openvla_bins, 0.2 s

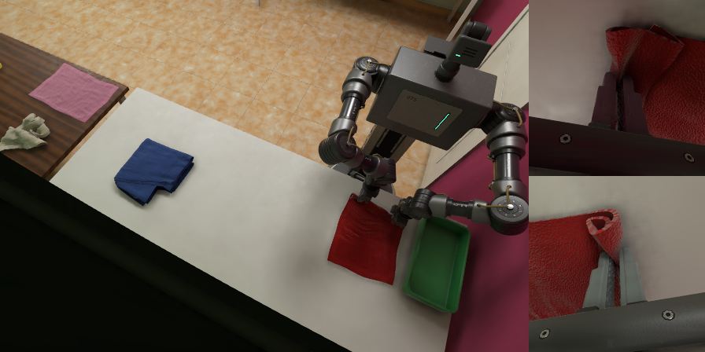R 448 104 1349, -3 48 88, 45 -78 44, 8. L 589 181 1309, 8 28 96, -44 87 -22, 4. Base. Camera 1272, 1 -45 -89

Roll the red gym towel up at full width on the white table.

127 128 124 149 137 124 11 128 128 125 135 131 126 5 128 128 128
